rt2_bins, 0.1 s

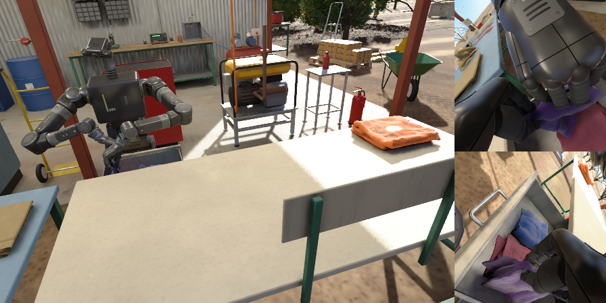R 339 -56 802, 22 -5 -97, 3 100 -4, 4, tips 14 32 125, 21 52 126, 4 52 127, -13 49 122, -28 48 110. L 429 -59 802, 5 -8 -100, 3 100 -8, 2, tips 15 -33 125, 22 -51 126, 2 -50 127, -12 -47 122, -28 -49 109. Base. Camera 1767 213 1516, -85 22 -48, 28 96 -6

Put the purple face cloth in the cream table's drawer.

0 128 132 125 127 128 128 255 128 128 128 128 128 128 128 128 128 128 128 128 128 128 128 129 132 125 128 128 128 254 128 128 128 128 128 128 128 128 128 128 128 128 128 128 128 128 128 128
